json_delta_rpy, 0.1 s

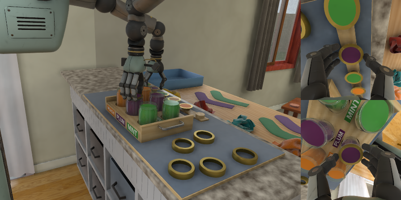R 390 -13 127, -2 -2 -100, -84 -54 2, 62, tips 0 -41 145, 23 36 147, 0 39 147, -23 35 147. L 667 260 45, -2 1 -100, 96 -28 -2, 61, tips 0 41 145, 23 -36 147, 0 -38 147, -23 -36 147. Camera -21 -736 399, 52 78 -34, 84 -54 4

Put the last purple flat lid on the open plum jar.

{"right": {"position": {"x": 1.1, "y": -0.3, "z": 4.5}, "grip": 0.51, "thumb": {"thumb_x": 0.0, "thumb_y": -1.3, "thumb_z": 0.0}, "index": {"index_x": 0.0, "index_y": 1.1, "index_z": 0.0}, "ring": {"ring_x": 0.0, "ring_y": 1.1, "ring_z": 0.0}}, "left": {"position": {"x": -4.0, "y": -7.2, "z": 13.5}, "rotation": {"roll": 0.0, "pitch": 0.1, "yaw": 0.5}, "grip": 0.37}}
